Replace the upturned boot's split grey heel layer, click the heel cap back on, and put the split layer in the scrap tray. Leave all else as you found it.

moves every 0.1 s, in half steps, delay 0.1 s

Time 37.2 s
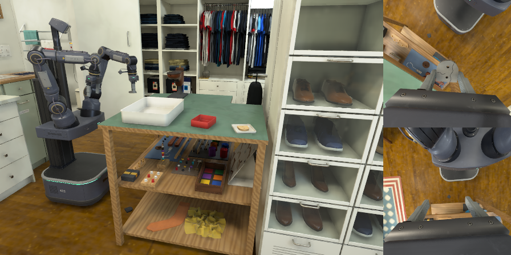C520 R333589645480598504520500598090e270526619 L384597711500600500465500594053e322529757

R498546501e500544500 L498544501e502544499
R499544498e502544499 L497542499e502544499
R499542498e500544500 L498542501e500544500
R498540501e500544500 L500540500e502544499
R498540501e500544500 L498542501e502544499
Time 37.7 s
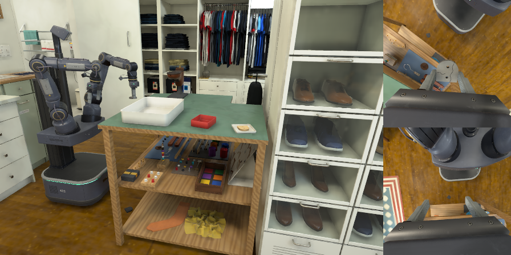C520 R333600645480598504520500598090e270537619 L385609711500600500465500594053e322540757

R498542501e500544500 L497542499e500544500
R498546501e500544500 L497544499e500546500
R498544501e501544502 L500542500e502544499
R497544499e500544500 L498544501e502544499
R498542501e500544500 L498544501e500544500
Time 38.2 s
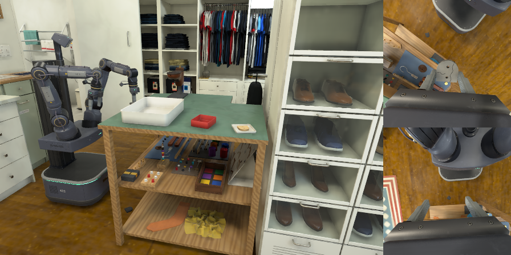C520 R333611645480598504520500598090e270549619 L385620711500600500465500594053e322551757

R500542500e500544500 L497542499e500546500
R500540500e501544502 L500540500e500544500
R497540499e500544500 L498538501e500544500
R498532501e500544500 L498532501e500542500
R498526501e500538500 L498526501e500538500
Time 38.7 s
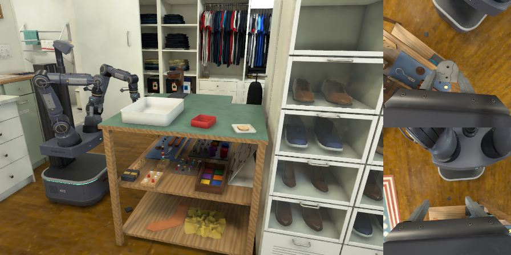C520 R333622645480598504520500598090e270560619 L385631711500600500465500594053e322563757

R500520500e500526500 L500518500e500526500
R498514501e500514500 L499512498e500514500
hold
L498502501
hold
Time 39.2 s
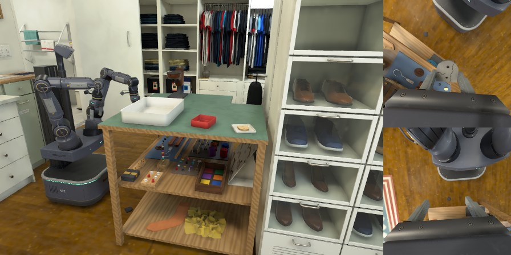C520 R333627645480598504520500598090e270566619 L385635711500600500465500594053e322569757

hold
hold
R505514497500500500476
R512534497500498500500
R523562494499496498500
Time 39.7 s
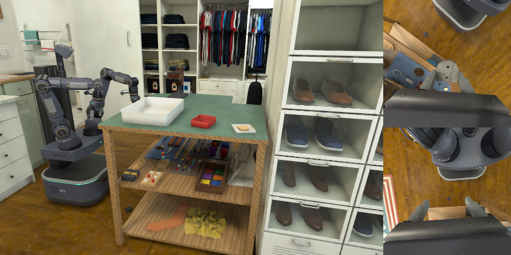C520 R334629645480598504520500598090e271566620 L385636711500600500465500594053e322569757

R529586493499496498500
R532604491501494497500
R530606492501492497500
R530608492499488496500
R530610492499488496500
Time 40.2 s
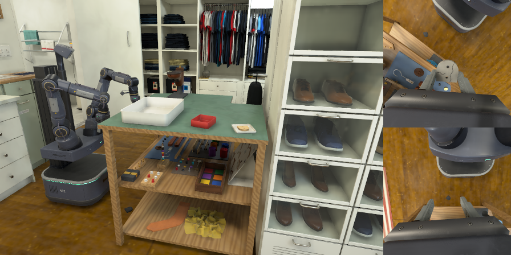C520 R342653643480598503514500599066e281565623 L385636711500600500465500594053e322569757

R529608493499486496500
R529610493499484496500
R529608493500482493500
R527608494500480493500
R527608494500478493500
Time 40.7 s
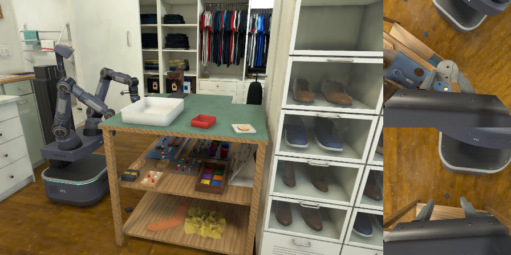C520 R349681641484599500500500600066e300569627 L385636711500600500465500594053e322568757

R527610494500476493500
R529610493502474492500
R527610494502474492500
R527612494502472492500
R527608494502472492500
